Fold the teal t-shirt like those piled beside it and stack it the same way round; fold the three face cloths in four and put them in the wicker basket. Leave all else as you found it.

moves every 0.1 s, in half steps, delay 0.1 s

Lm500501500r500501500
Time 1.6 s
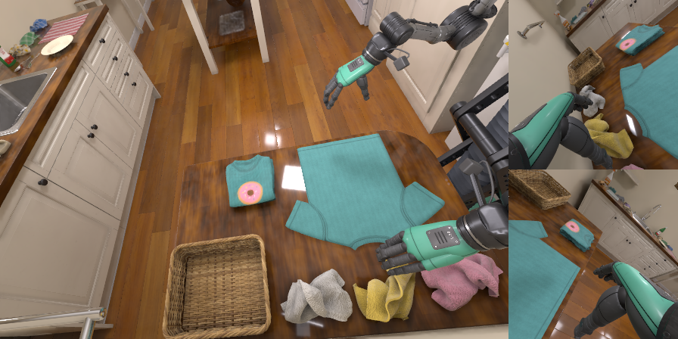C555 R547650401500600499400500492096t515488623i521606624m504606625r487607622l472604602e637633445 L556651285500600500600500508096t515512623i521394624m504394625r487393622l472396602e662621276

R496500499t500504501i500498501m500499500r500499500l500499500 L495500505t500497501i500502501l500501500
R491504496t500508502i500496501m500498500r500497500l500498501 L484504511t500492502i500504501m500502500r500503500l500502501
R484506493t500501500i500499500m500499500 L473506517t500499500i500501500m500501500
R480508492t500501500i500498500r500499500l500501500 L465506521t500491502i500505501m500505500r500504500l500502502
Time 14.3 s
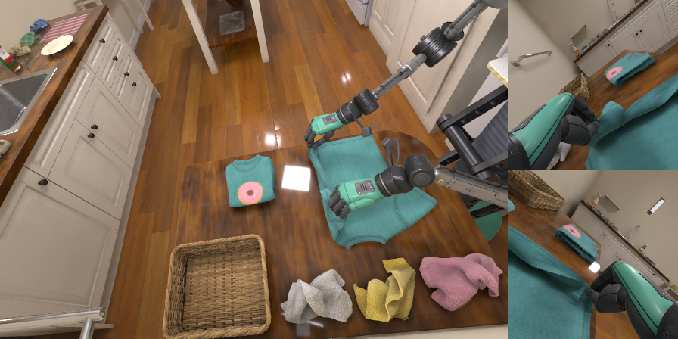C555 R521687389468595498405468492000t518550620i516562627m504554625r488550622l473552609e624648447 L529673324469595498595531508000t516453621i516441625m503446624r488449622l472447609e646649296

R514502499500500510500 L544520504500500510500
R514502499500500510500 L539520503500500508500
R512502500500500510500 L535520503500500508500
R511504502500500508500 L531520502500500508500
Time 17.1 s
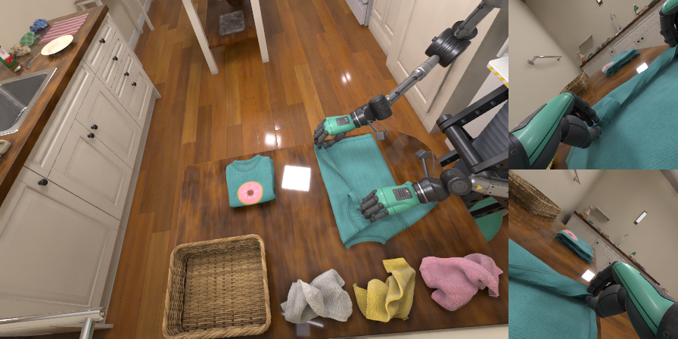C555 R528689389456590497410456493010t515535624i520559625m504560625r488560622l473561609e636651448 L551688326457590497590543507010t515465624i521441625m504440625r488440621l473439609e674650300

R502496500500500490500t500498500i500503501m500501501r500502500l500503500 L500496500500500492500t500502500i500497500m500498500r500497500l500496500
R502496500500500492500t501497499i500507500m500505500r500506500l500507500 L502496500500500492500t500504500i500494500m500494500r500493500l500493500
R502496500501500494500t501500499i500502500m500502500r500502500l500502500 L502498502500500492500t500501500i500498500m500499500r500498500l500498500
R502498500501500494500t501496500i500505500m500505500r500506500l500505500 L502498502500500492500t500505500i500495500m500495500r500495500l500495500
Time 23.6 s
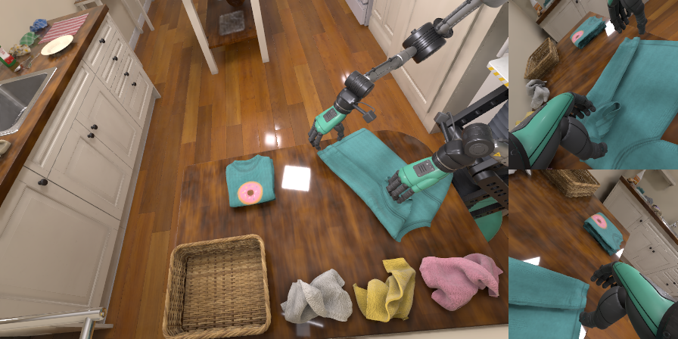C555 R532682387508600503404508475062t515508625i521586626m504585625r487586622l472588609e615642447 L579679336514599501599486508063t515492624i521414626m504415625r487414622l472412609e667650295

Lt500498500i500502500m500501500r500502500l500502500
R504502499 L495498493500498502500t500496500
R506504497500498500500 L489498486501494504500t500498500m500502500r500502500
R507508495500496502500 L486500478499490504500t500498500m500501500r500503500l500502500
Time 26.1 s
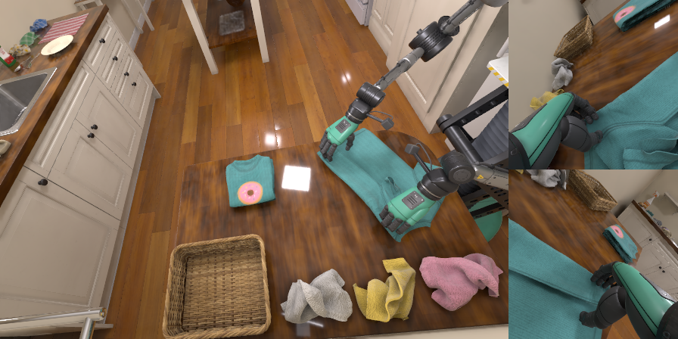C555 R540691381500600500410500456061t515509625i521585626m504584625r487586622l472587609e622645452 L566689319500600500590500544021t515471625i521436625m504436625r487435622l472433609e668651299

R500502500 L500500498
L500502498
R500502500 L500504500
R500502500
R500504500 L500502500
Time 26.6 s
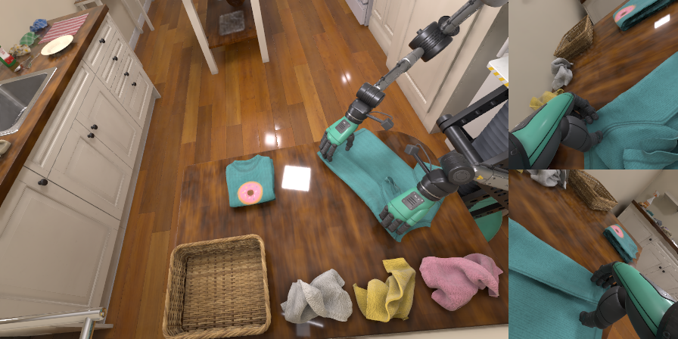C555 R540691381500600500410500456061t515509625i521585626m504584625r487586622l472587609e622645451 L566690318500600500590500544021t515471625i521436625m504436625r487435622l472433609e668651298

L500502500
R500502500 L500502500
hold
hold
hold
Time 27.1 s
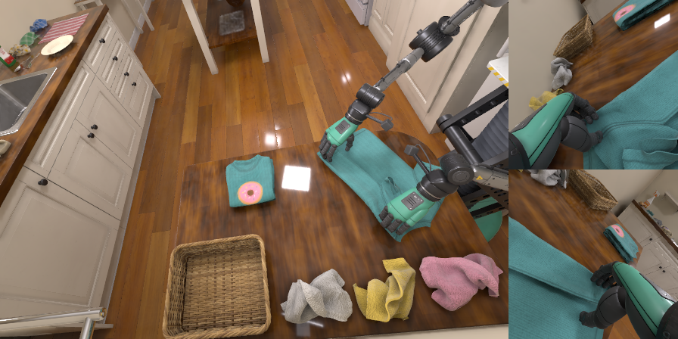C555 R540692381500600500410500456061t515509625i521585626m504584625r487586622l472587609e622645451 L566690318500600500590500544021t515471625i521436625m504436625r487435622l472433609e668651299

R500502500 L500502500
R500504500 L500504500
R500504500 L500504500
R500504500 L500504500
hold
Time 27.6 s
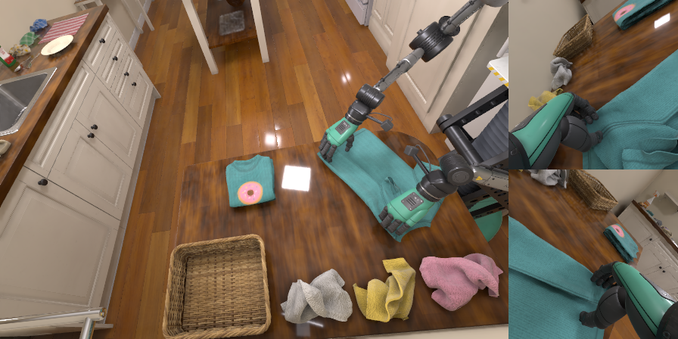C555 R540692381500600500410500456061t515509625i521585625m504584625r487586622l472587609e622645451 L566691318500600500590500544021t515471625i521436625m504436625r487435622l472433609e668651299

Rm500501500 Lm499499500
L500500500
hold
L498502498
R498502500500502500500 L493502497500502500500
R496502501500504500500i499500500 L487502496500504500500
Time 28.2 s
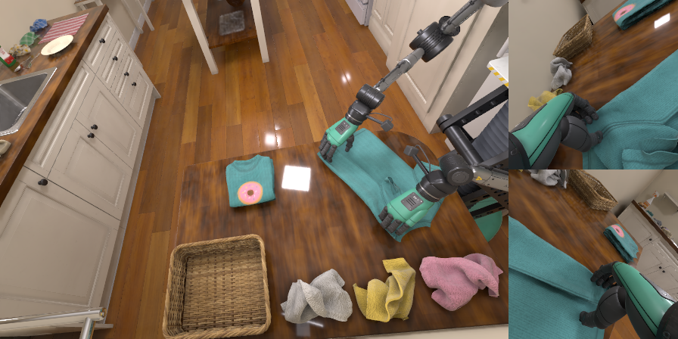C555 R540692381500600500410500456061t515509625i521585625m504585625r487586622l472587609e622645451 L565691318500600500590500544021t515471625i521436625m504436625r487435622l472433609e668651299

R496502501502506498500 L483502495500506500500i500499501
R494502501502506498500 L481502496500506500500m501499501
R494502501500506500500 L480502494500506500500t501500499
R494504503500508500500 L478502494500506500500i500498500
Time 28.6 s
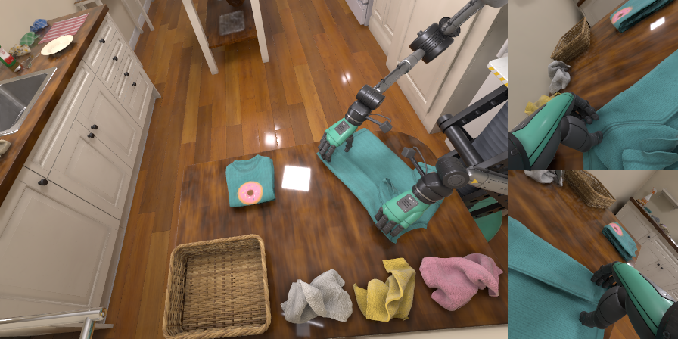C555 R539692381500600500409500460060t515509625i520584625m504584625r487586622l472587609e622646450 L562691318500600500591500540021t515472625i521436626m504436625r487435622l472433609e665651298

R494502503500508500500 L477502494500508500500
R494502501502508498500i501500500 L475502495500508498500t500499500
R494504499502508498500 L474502493500510498500
R494504499500510500500 L474502493500510500500i500501500m499500500r500503500l500503500
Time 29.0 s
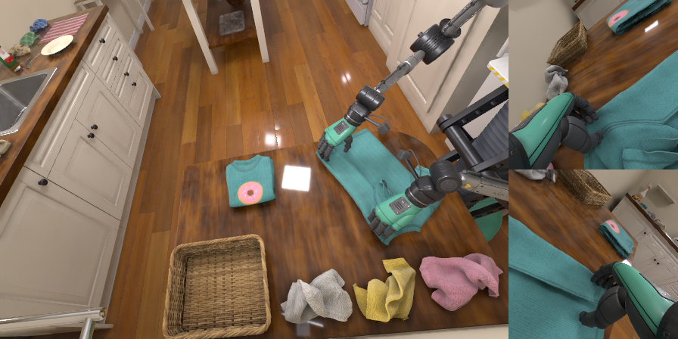C555 R538692381500600500406500465060t515509625i521584625m504584625r487586622l472587609e622646449 L557691316500600500594500535021t515471624i521435625m504436625r487435622l472433609e661651297

R494502501500510500500 L472500493500510502500t500495499i500503499m500502499r500506500l500507500
R494502501500510500500 L473502495502508500500i500504499r500506500
R494502501500510500500 L473502495500508500500t500496499i500502500m500501500
R494504501502510498500i500501500 L473500495500510500500t500499500r500502500
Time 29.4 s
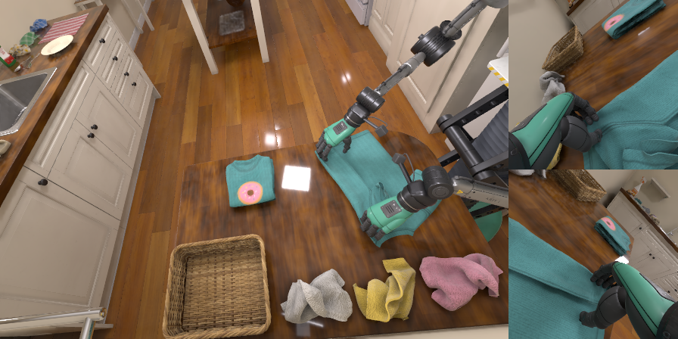C555 R537692381500600500404499472060t515509625i521584625m504584625r487586622l472587609e622647447 L552691315500600500596499529014t515468623i521439624m504438624r487440622l472439610e657650295

R496502501502510498500m500502501 L473500495500510500500t500501501i500499501l500501500
R496502501500510500500i499501500 L473502495500510500500r500501500l500501500
R496504499500510500500 L473502495500510500500r500502500l500502500
R496504499500510500500 L475502495500510500500i500499500m500501501
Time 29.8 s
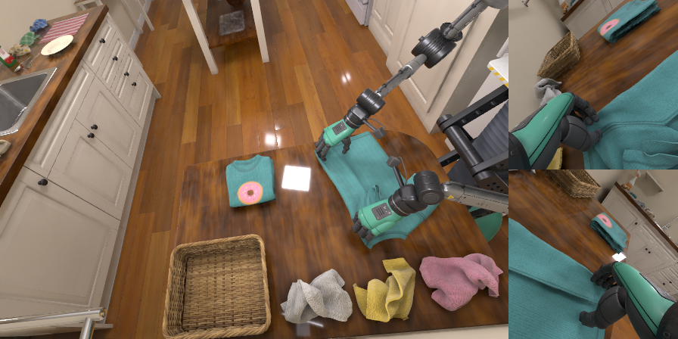C555 R536692381500600500402500478061t515509625i521585625m504585625r487586622l472587609e622647445 L546691314500600500598500522015t515469624i521440625m504439624r487442622l472440609e652649294

R496502499500508498500 L477502494500508500500r500502500l500502500
R496502499500508498500 L477502496500508502500
R496502499502508498500 L477502498500508502500i500500501r500501500
R498504498502508500500 L479502498500508500500
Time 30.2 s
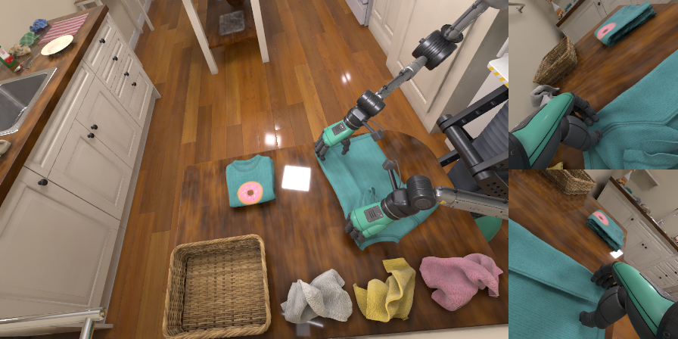C555 R535692380500600500401500484061t515509625i521585625m504585626r487586622l472587609e622647443 L541691313500600500599500515014t515469624i521440624m504440625r487444622l472442609e647648293

R498504500500508500500 L481502498500508500500r500501500
R498502500500508498500i501501500m500501500 L483502497500506500500m500500501l500501500
R498502500500506498500 L483502497500506500500t500499500r500501500
R498502498500506500500 L485502499r500501500
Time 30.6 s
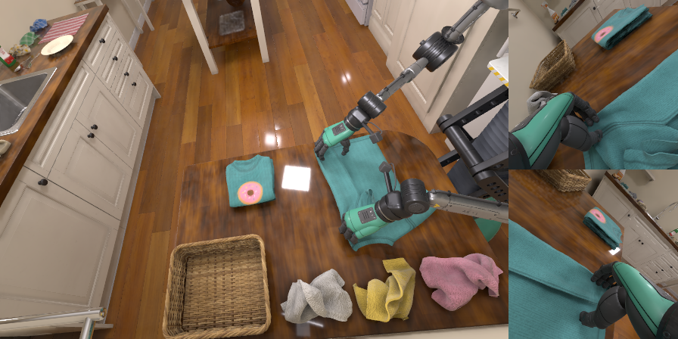C555 R535692380500600500401500490061t515509625i521585625m504585626r487586622l472587609e622648441 L538691313500600500599500510013t515469624i521441625m504441625r487445622l472443609e644647292

L487502498500504500500i501500500l500501500
Lt500498500r500501500
Lm500499500
Lm499500500l500501500
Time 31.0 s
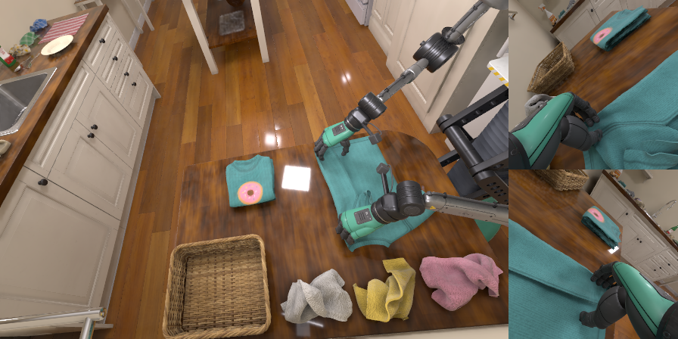C555 R535692380500600500400500492061t515509625i521585625m504585625r487586622l472587609e622648440 L536691312500600500600500508012t515468624i522442625m504442625r487446622l472444609e642646292

R500504500500502498500i500500499 Li499500500r500501500
hold
R500502500i499500500 Lm501500500
L500500500m501500500
L500496502i500499501m501499501r500498500l500499500
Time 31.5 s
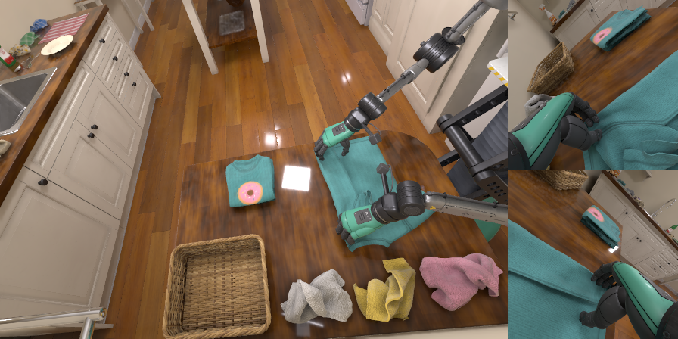C555 R535692380500600500400500493061t515509625i521585625m504585625r487586622l472587609e622648440 L536691312500600500600500508011t515468625i521442625m504442625r487447622l472445609e642646292

Ri500499500 L505490505500500498500r500496500l500496500
L508484509501500496500t500505500i500493500m500493500r500489500l500492500
L508480511501500496500t500501500i500496500m500497500r500494500
L509478513501500494500t500504500i500494500m500494500r500491500l500493500
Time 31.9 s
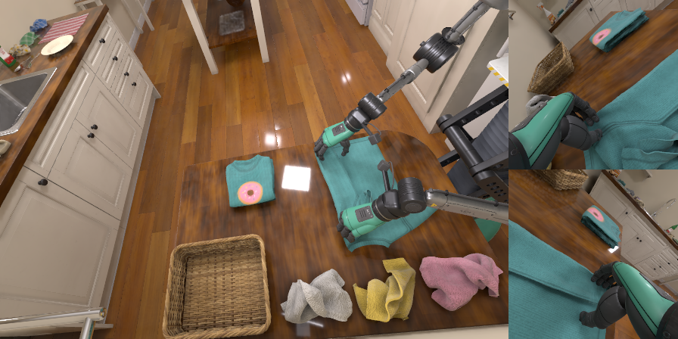C555 R535692380500600500400500493061t515509625i521585625m504585625r487586622l472587609e622648440 L537689314502600500600498508016t515469624i521439625m504438625r487440622l472440609e642646292

Ri500500501 L511478516501500494500t500501500i500498500m500498500r500496500
L514480520500500492500t500506500i500495500m500494500r500493500l500492500
L516486521500500492500t500502500i500498500m500498500r500497500l500497500
Rm501500500 L516492521500500492500t500505500i500495500m500495500r500495500l500494500
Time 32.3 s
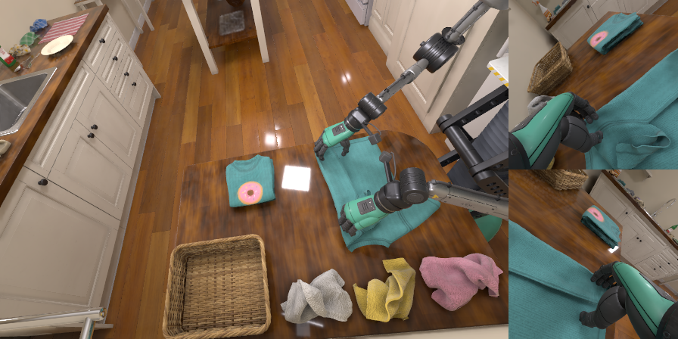C555 R535692380500600500400500493061t515509625i521585626m504585625r487586622l472587609e622648440 L540685317507600501599493508024t515473624i521434626m504434625r487433622l472432610e641646292

Rm501500500 L517498523502500489500t500501500i500499500m500499500r500499500l500499500
Rm500499500 L515500526502500489500t500505500i500495500m500495500r500495500l500494500
Rm499500500 L515502526500500490500t500501500i500499500m500499500r500499500l500499500
Ri500500499 L515504526500500490500t500506500i500495500m500495500r500495500l500494500
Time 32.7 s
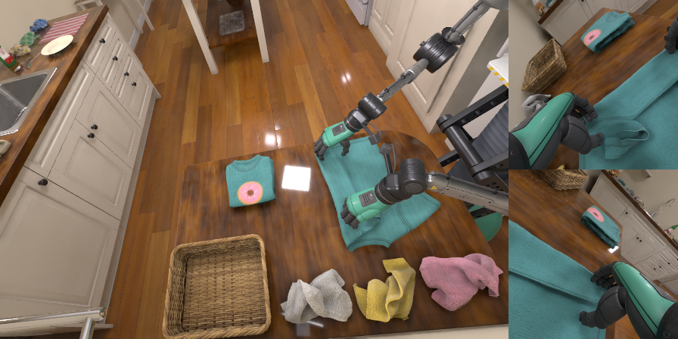C555 R535692380500600500400500493061t515509625i521584626m504585625r487586622l472587609e622648440 L543684322514599502599486508032t515476624i521430626m504430626r487429622l472427610e640646294

L515506526500502490500t500501500i500499500m500499500r500499500l501500500
L515508524500502492500t500506500i500495500m500495500r500495500l500494500
Ri501500500 L512508522500500492500t500501500i501500500m500499500r500500499l500500499
L512508520500500492500t500506500i500495500m500495500r500495500l500494500
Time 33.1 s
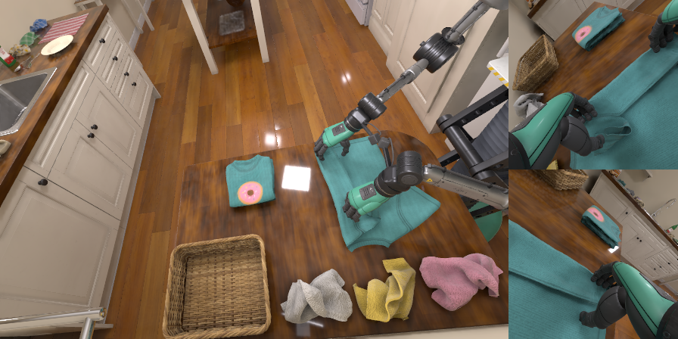C555 R535693380500600500400500493061t515509625i521585625m504585625r487586622l472587609e622648440 L547686327520598502598480507039t515480624i521426626m504426626r487426622l472424610e639647297

L509506517501500494500t500506500i500494500m500494500r500494500l500494500
Rm500500501 L506506511
hold
hold
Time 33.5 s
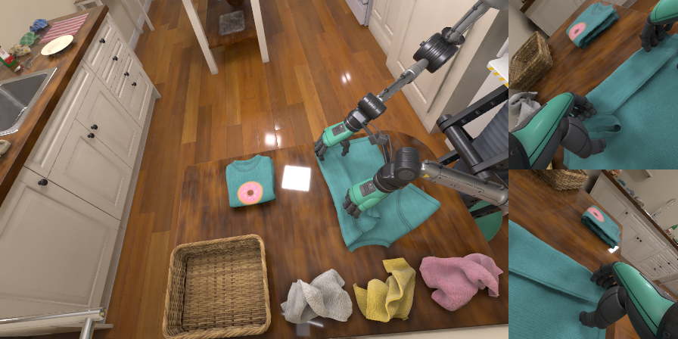C555 R535692380500600500400500493061t515509625i522585625m504585625r487586622l472587609e622648440 L549687330524597502597476507051t515486624i521420626m504420626r487420622l472417610e638648299

Ri499500500
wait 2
L504500501
L509502502500500498500
Rm501500500 L511504502
Ri500500501 L511504502
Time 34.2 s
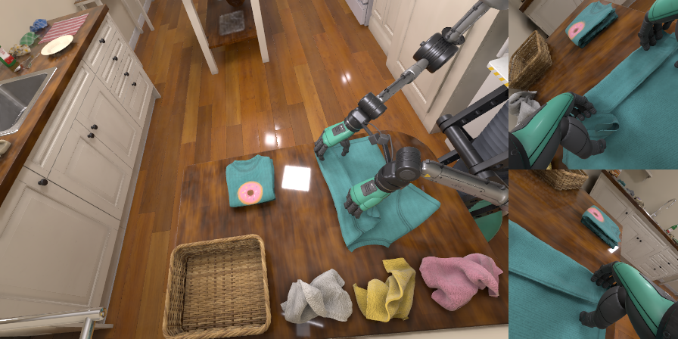C555 R535692380500600500400500493061t515509625i521585625m504585626r487586622l472587609e622648440 L550687331524597502597476507052t515486624i521420626m504420626r487419622l472417610e639648299

L515504503
L517502505
L521500504
L523500504
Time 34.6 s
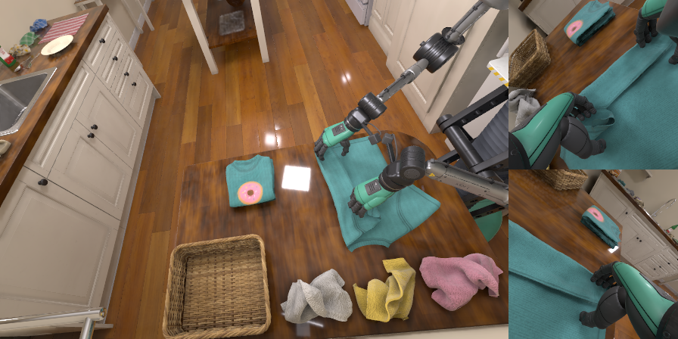C555 R535692380500600500400500493060t515509625i521584626m505585625r487586622l472587609e622648440 L553688331524597502597476507052t515486624i521420626m504420626r487419622l472417610e641648298

L525500503
Ri500500499m499501500 L527500503
L531500502
L533500504
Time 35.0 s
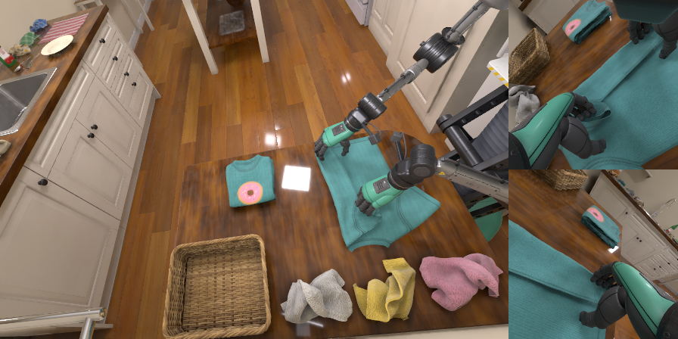C555 R535692380500600500400500493061t515509625i521584626m504585625r487586622l472587609e622648440 L559688332524597502597476507052t515486624i521420626m504420626r487419622l472417610e646649297

L533500504
L535500503
L535500503
L535500503
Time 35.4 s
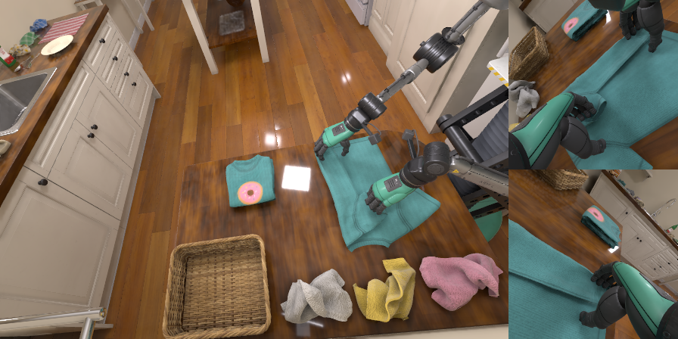C555 R535692380500600500400500493061t515509625i521585625m504585625r487586622l472587609e622648440 L566688333524597502597476507052t515486624i521420626m504420626r487419622l472417610e652650295

L535500503
L535500503
Rm500500501 L533500502500498500500
L531498502i500501500m500501500r500501500l500501500
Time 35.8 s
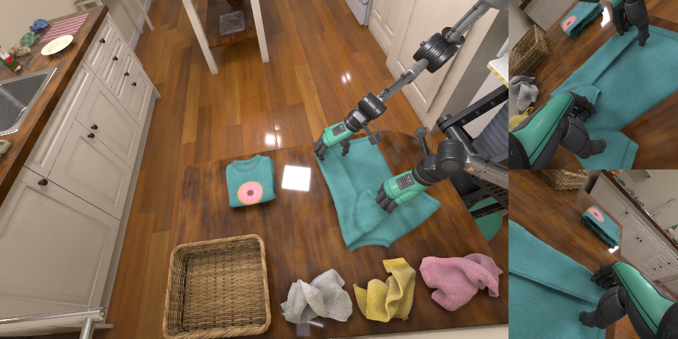C555 R535692380500600500400500493061t515509625i521585625m504585625r487586622l472587609e622648440 L574688333524597502597476507052t515486624i521420626m504420626r487419622l472417610e658649294

Ri501499501 L527498503
L523496502t500498500i500502500m500502500r500502500l500502500
L520492500501500504500t500498500
L520488500499500506500t500498500r500502500l500502500
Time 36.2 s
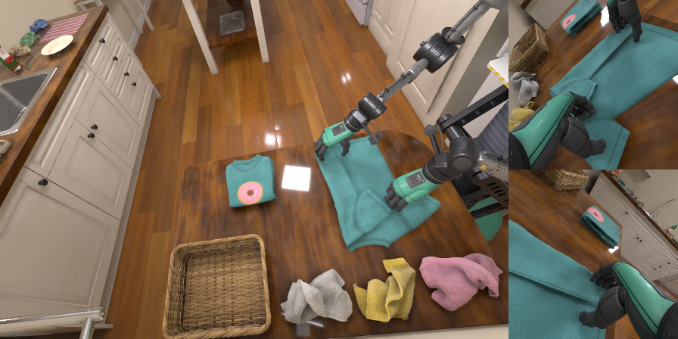C555 R535692380500600500400500493060t515509625i522584626m504585626r487586622l472587609e622648440 L579687334524597502597476508050t515486624i521421626m504421626r487421622l472419610e664649292

L518486501499500506500t500493499i500504499m500502499
L516486499499500506500t500499500i500501500m500501500r500502500l500502500
Ri499500500m500500499 L514484497500500508500t500495500i500503500m500502500
L512484500500500508500t500501500i500501500l500500499
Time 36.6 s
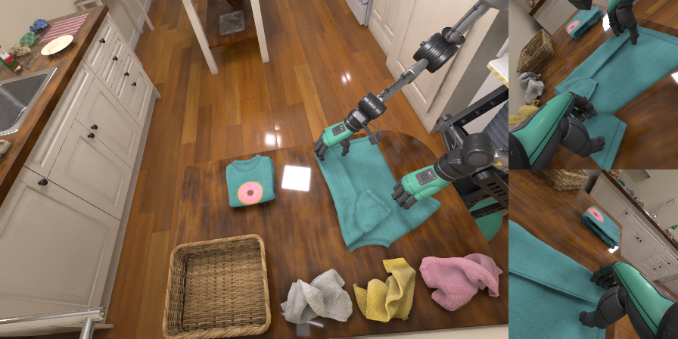C555 R535692380500600500400500493060t515509625i522584626m504585626r487586622l472587609e622648440 L583684334518598502598482508044t515482624i521424625m504423625r487423622l472421610e669647290

Ri499500499 L510486500500500508500t500497500i500502500r500501500l500501500
L508488498500500508500t500501500m500501500r500501500l500501500
L508488498499500506500m500501500
Rm500500501 L504490499499500504500t500501500
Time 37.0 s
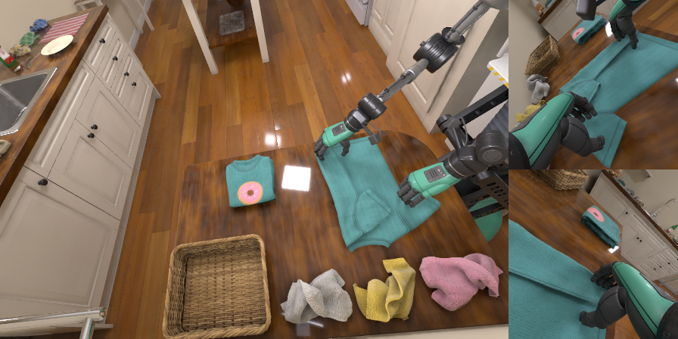C555 R535693380500600500400500493061t515509625i521584625m504585625r487586622l472587609e622648440 L585681333512599501599488508041t515481624i521425625m504424625r487424622l472422609e673646288

L502496500i500499500
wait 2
Li500501500m500501500r500501500
R502494502r500499500 L502500500500498500500i500501500
R504484501r500498500l500498500 L506500499500496502500l500501500
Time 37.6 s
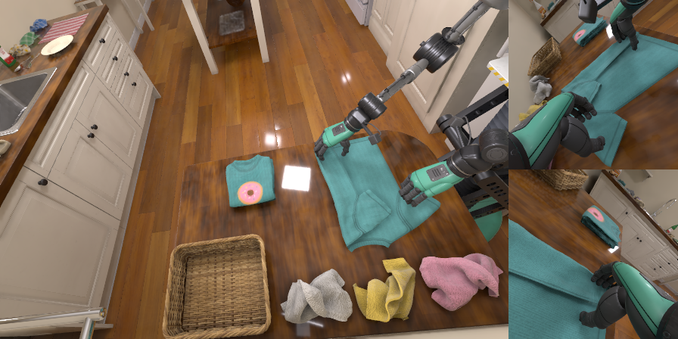C555 R535692380500600500400500493061t515509625i521584625m504585625r487586622l472587609e622648440 L585681333511599501599489508042t515481624i521425625m504425625r487424622l472422609e674645288

R505476503500498500500t501504500i500497501m500498500r500493500l500494500 L508498498500492502500t500499500
R507470503t501509499i500495500m500497499 L507498497500490502500i500501500m500501500r500501500l500502500
R511474502t500501500i500499500m500498500r500499500l500501500 L510500498498490502500t500496500i500502500l500501500
R515480503502500500500t500503500i500497500m500498500r500498500l500499500 L510502498498490502500t500498500m500501500r500502500l500502500
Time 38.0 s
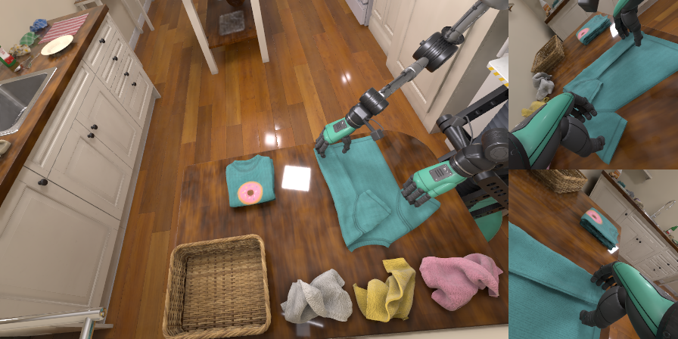C555 R536688381500600500400500492055t515512624i521582626m504583625r487580622l472582609e622648441 L586680333510600502599490513041t515481624i521426625m504426625r487425622l472423609e676645289

R520488506t500498500i501500500m500498500r500501500l500501500 L510502498498488502500t500496500i500502500m500501500l500501500
R522492510t500502500i500497500m500497500r500498500l500498500 L509502496499486504500t500499500m500502500r500502500l500502500
R529494515t500503500m500499500l500498500 L510502498501486504500t500497500i500502500m500501500l500501500
R536494518t500510499i500495500m500498500r500496500l500496500 L510502498500486502500t499500500i500501500m500502500l500502500
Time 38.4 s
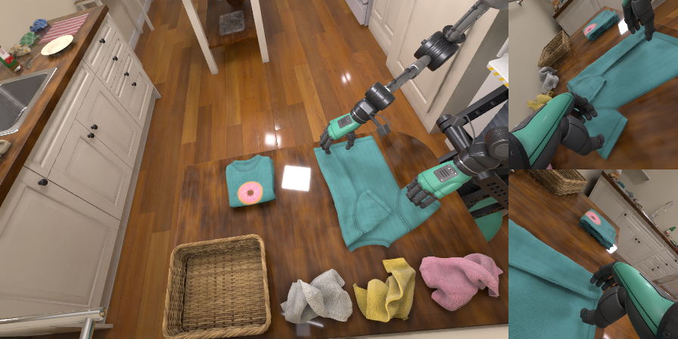C555 R540685382500600501400500492052t515514624i521580625m504581625r487580622l472582610e625648443 L588681332507600501597493522035t515478624i521428625m504427625r487427622l472425609e680645290

R541496521t500504500m500496500 L510504498498486502500t499500500r500501500l500501500
R543496522t500506500i500496500m500497500r500495500l500495500 L510504498498486502500t499500500i500501500m500502500r500502500l500502500e509500506
R545496522t501516497i500490499m500493499 L508504498498484502500t501500500l500501500
R545498522t500503500i500496500m500496500r500495500 L508506498498484502500t501500500m499500500l500502500
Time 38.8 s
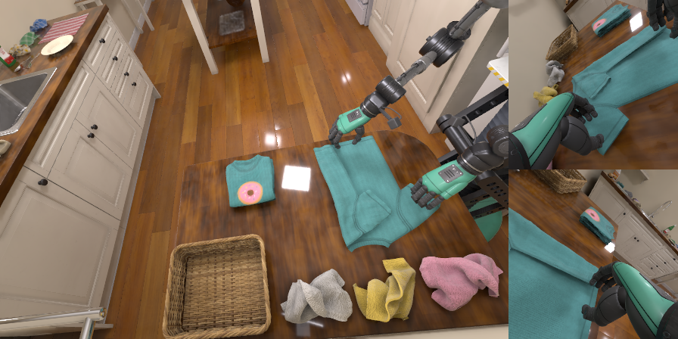C555 R548684386500600501400500492041t515520624i521575625m504577625r487576622l472578610e631650448 L590682332505600502595495532034t514477624i521429625m504429625r488428622l472426609e683645292

R545500520i500497500m500495500l500497500 L508506500499486504500t501495500i500502500m500501500r500501500l500501500
R542500516t499495502i500500501m500496501r500496500l500496500 L506506501499486504500t500498500m500502500r500501500l500501500
R537502513t500502500i500498500m500499500r500498500 L504506501498486502500t500496500i500502500l500501500
R531506512t501511498i500494499m500499499r500498500l500497500 L504508499498486500500t499500500r500501500
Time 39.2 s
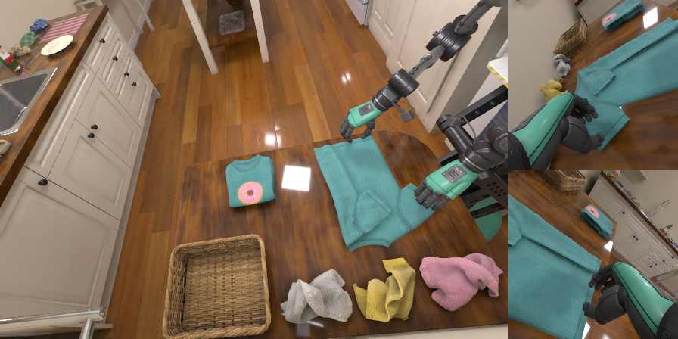C555 R558684390500600500400500492032t515524624i521570625m504572625r487571622l472574610e639650454 L592683332502600502591497542029t515474624i521431625m504430625r488430622l472428609e685646295

R529514511t500501500i500498500m500499500 L504512499498488500500r500501500l500501500
R526518509t500504499i500497499m500497499r500499500e520494521 L502516502498488502500t499500500r500501500l500501500
R523522506t499495501i500502500m500499500 L502518502498488502500t501500500m500501500r500501500
R521522504t500499500i500499500r500499500l500499500 L502518502498490502500t501500500m499500500r500501500l500501500
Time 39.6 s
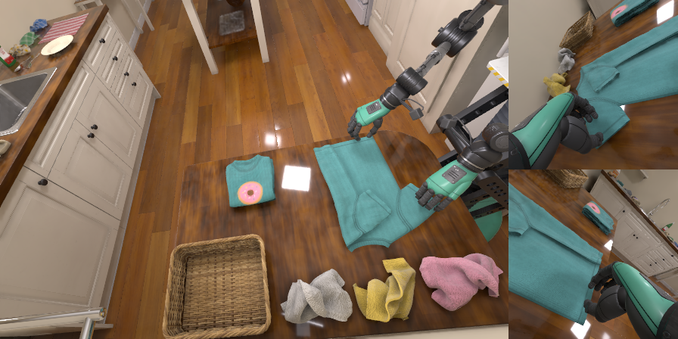C555 R564686392500600501400500492024t516529624i521567625m504570625r488569622l472571610e644649458 L592686332501600501586499551028t515474624i521432625m504432625r488431622l472429609e686646299

R517520505t500503499i500498500 L500518500500492500500i500501500m500501500
R513516504t500498501i500502501m500501501 L500514500500494500500
R507508503t500503500i500501500m500499500 L500508500
Rt500506499i500498500m500498500
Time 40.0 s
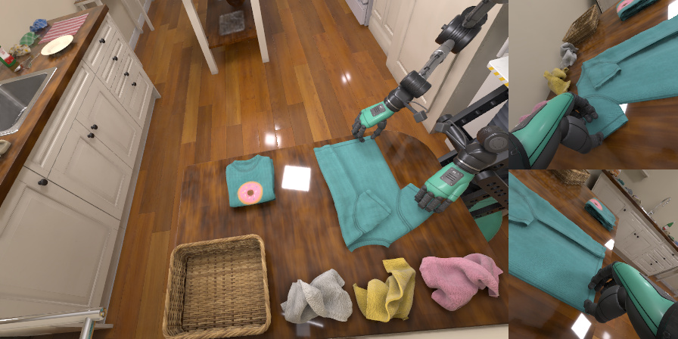C555 R568690393500600501400500492023t515530623i521565625m504570625r488568622l472570610e647649460 L593689332500600500583500556027t515474624i521433625m504432625r488432622l472430609e687647301

Rt500498500i501500500
Ri500501500
R500502500
R502506498 L500504500
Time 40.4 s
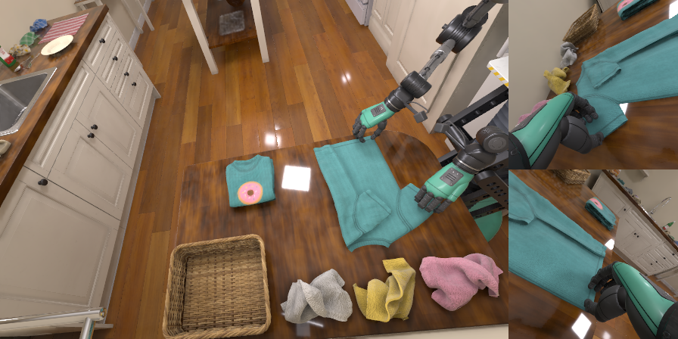C555 R568691394500600501400500492023t515529624i521566625m504568625r488568622l472570610e648648460 L593690332500600500583500556027t515474624i521433625m504433625r488432622l472430609e687647301

R504512497 L500510500
R504516497 L500514500
R502516498 L500514500
R502514500m500501500r500498500l501498500 L500510500
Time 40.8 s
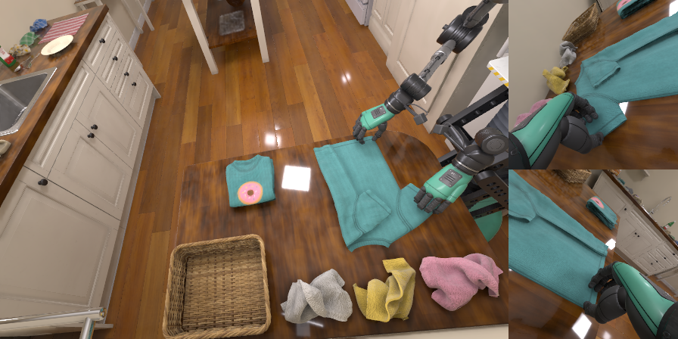C555 R568693393500600501400500492026t515527624i521567625m504568625r488568622l472570610e648649460 L593691332500600500583500556027t515474624i521433625m504433625r488432622l472430609e687647301

R502512500t501505499i500499500m500500501r500495500l501495500 Lt499500500
R502508500t501509498i500496499m500499500
Rt501510498i500495499m500498500 Lt499500500i501499500
R502506500 L500506500
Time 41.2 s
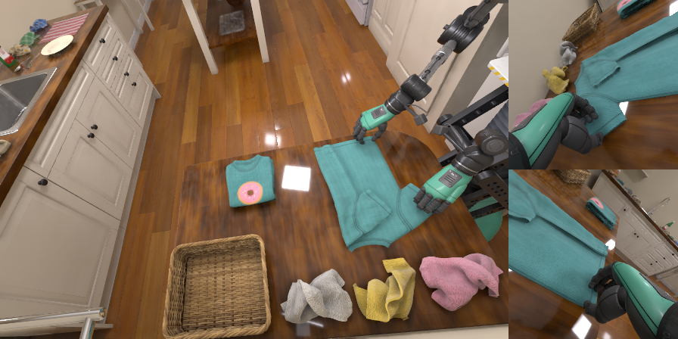C555 R568693393499600500400500492022t515530623i521567625m504567625r488564622l473566610e648649460 L593692332500600500583500556026t515474624i521433625m504433625r488432622l472430609e687647301

Rt500502500i500498500r500499500l500499500 L502504500t500499500
Rt500498501i500500501
Rt500496502r500499500l500498500
Rr500498500 Li500499501
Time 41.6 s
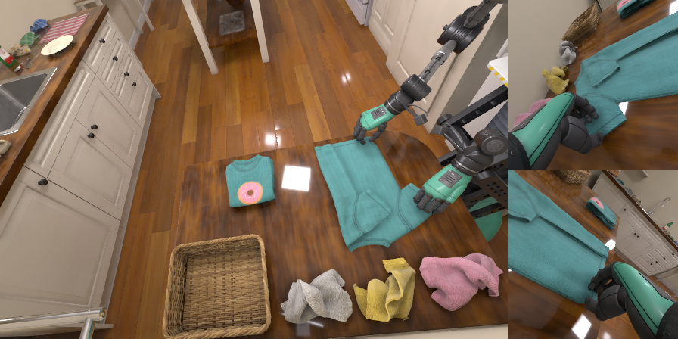C555 R568693393500600500400500492014t516535623i521563624m504566624r488562622l473565610e648649460 L593692332500600500583500556026t515474624i521433625m504433625r488432622l472430609e687647301

Rm500499501l500498500 Lm499499501
Rt499498501r500498500 Ll500501500
Lt500497500i500501500m500501500r500505500l500505500
R500506500t499497501i500502501r500503500l500504500 L500506498t501490498i500505499m500503499r500507500l500507500
Rt499496501i500500501m500499501r500504500 L498504498t502481495i499510497m501505498
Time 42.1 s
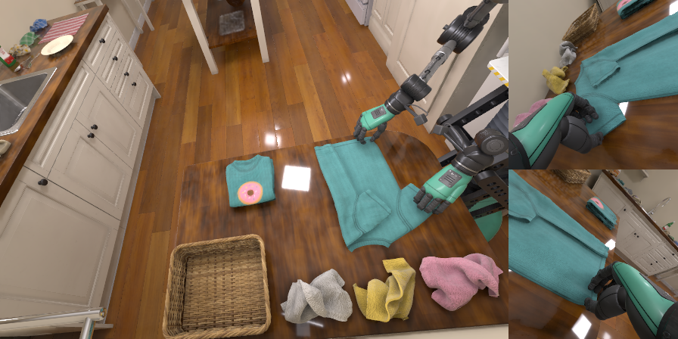C555 R568693393500600500400500492016t515533624i521563625m504565625r488560622l473562610e648649460 L593692332500600500583500556024t515473624i521434626m504433625r488434622l472432609e687647301

R498504500t499498501i501501501r500502500l500501500 L498504498t502477492i499513496m500507498
Rt500501500r500497500l500497500 L498504498t502476490i499514495m500507498r500502500l500502500
R498506500t500508498i500497499m500498499r500495500l500494500 Lt501485494i500509497r500502500l500502500
R498506500t501515496i500493498m500497499r500495500 L498502498t502483492i500512496m500505499r500503500l500503500
